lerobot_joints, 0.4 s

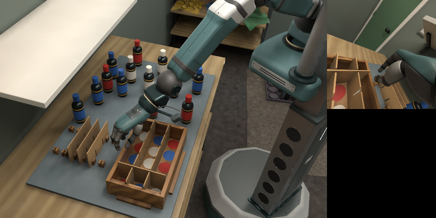R joints -83 57 79 -8 1, 138 741 940, 2 27 -96, 14 95 27, 5, tips 15 32 124, 15 62 126, 7 43 74. Torso joints 698. Base. Camera -409 1058 1690, 55 -47 -69, -62 -78 4
{"j1.pos": -82.8, "j2.pos": 56.8, "j3.pos": 78.7, "j4.pos": -8.2, "j5.pos": 1.0, "grip.pos": 6, "thumb_x.pos": 15.1, "thumb_y.pos": 32.2, "thumb_z.pos": 124.2, "index_x.pos": 15.3, "index_y.pos": 61.6, "index_z.pos": 125.5, "middle_x.pos": 6.7, "middle_y.pos": 43.5, "middle_z.pos": 73.8, "t1.pos": 697.9, "forward.pos": 0.0, "left.pos": 0.0, "turn_left.pos": 0.0}

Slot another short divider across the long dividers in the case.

{"j1.pos": -79.5, "j2.pos": 58.6, "j3.pos": 76.7, "j4.pos": -8.5, "j5.pos": 16.9, "grip.pos": 6, "thumb_x.pos": 15.1, "thumb_y.pos": 32.6, "thumb_z.pos": 124.8, "index_x.pos": 15.2, "index_y.pos": 61.5, "index_z.pos": 125.5, "middle_x.pos": 6.6, "middle_y.pos": 42.9, "middle_z.pos": 73.3, "t1.pos": 697.9, "forward.pos": 0.0, "left.pos": 0.0, "turn_left.pos": 0.0}
